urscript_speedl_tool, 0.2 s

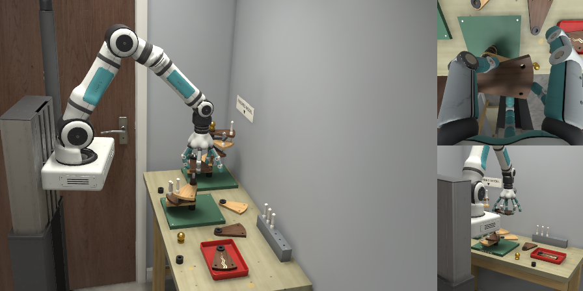R -27 765 1630, 0 100 -1, -62 0 -79, 77, tips 0 -44 146, 89 -29 145, 29 40 146, -28 38 146, -90 -29 145. Base. Camera 1017, 3 38 92, 100 -7 0

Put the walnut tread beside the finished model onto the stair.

speedl(in_tool([-0.003, 0.001, 0.132, 0.00, 0.00, 0.00]), a=5)
rq_move(154)
set_thumb([0.000, 0.000, 0.000])
set_index([0.000, 0.000, 0.000])
set_middle([0.000, 0.000, 0.000])
set_ring([0.000, 0.000, 0.000])
set_little([0.000, 0.000, 0.000])
set_base([0.000, 0.000, 0.00])
